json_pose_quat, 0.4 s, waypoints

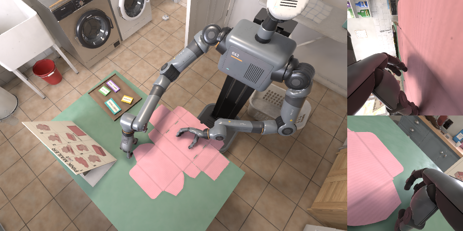R 720 -293 46, -10 4 -99, 97 21 -9, 28, tips 17 16 108, 27 77 108, 6 44 75, -13 40 67. L 494 -80 19, 79 -25 -56, 23 97 -11, 81, tips 15 3 123, 28 -94 125, 6 -95 125, -17 -96 121. Base. Camera 811 78 1124, -34 -26 -91, -59 81 -1
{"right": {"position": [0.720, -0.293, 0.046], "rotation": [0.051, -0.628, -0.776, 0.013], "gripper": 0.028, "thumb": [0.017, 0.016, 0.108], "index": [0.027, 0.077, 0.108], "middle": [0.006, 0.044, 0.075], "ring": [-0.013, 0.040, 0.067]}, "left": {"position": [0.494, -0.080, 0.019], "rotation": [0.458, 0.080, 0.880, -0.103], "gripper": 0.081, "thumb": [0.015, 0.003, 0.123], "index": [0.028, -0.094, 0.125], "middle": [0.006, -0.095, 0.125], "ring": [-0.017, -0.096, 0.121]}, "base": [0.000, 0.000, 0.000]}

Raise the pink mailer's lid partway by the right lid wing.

{"right": {"position": [0.746, -0.285, 0.044], "rotation": [0.055, -0.622, -0.781, 0.012], "gripper": 0.029, "thumb": [0.017, 0.015, 0.108], "index": [0.027, 0.076, 0.108], "ring": [-0.013, 0.040, 0.066]}, "left": {"position": [0.517, -0.073, 0.005], "rotation": [0.449, 0.075, 0.885, -0.092], "gripper": 0.066, "thumb": [0.026, -0.004, 0.125], "index": [0.028, -0.096, 0.125]}, "base": [-0.021, 0.000, -0.021]}
